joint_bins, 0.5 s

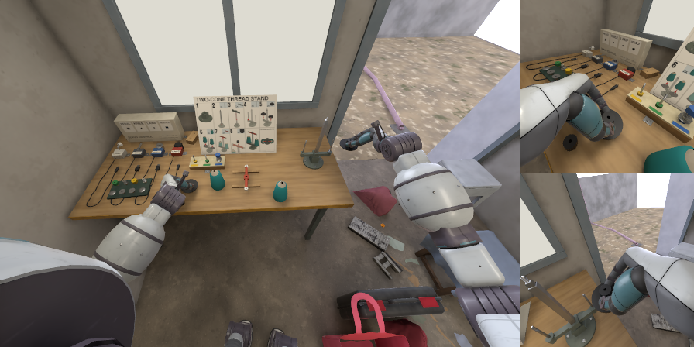R joints 38 36 -25 94 29 -53 74, 825 -262 190, 37 55 -75, 84 -55 1, 13, tips 22 34 153, 23 80 155, 9 56 78. L joints -6 32 0 115 -9 -64 108, 552 456 40, 58 -16 -80, -27 -96 0, 12, tips 21 -34 153, 24 -79 155, 9 -55 81. Torso joints 557. Base. Camera 118 15 752, 61 13 -78, 20 -98 0

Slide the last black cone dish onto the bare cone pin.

128 128 128 127 128 128 128 0 128 128 128 128 128 128 128 128 128 154 137 117 158 147 87 111 0 128 128 128 128 128 128 128 128 127 128 128 128 128
